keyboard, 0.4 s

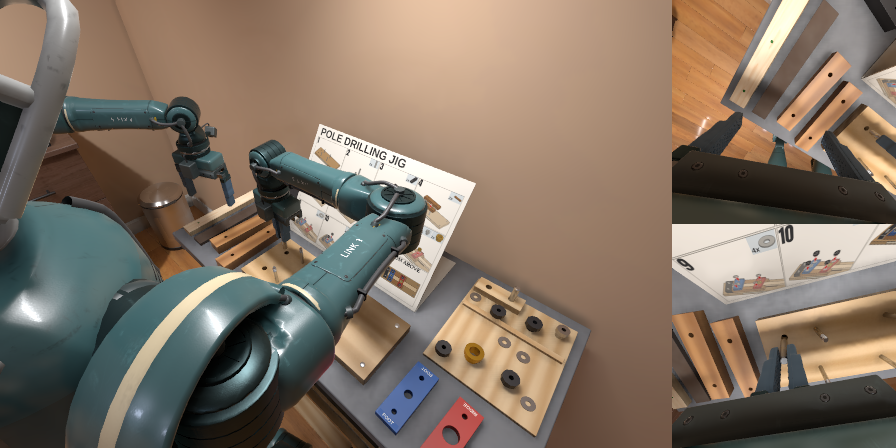R -141 530 568, 0 100 1, 73 0 -68, 11. L -328 475 658, -1 100 0, 93 1 -37, 110. Base. Camera 618, -2 66 75, 100 2 0

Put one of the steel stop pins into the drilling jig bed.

R> f15 x11
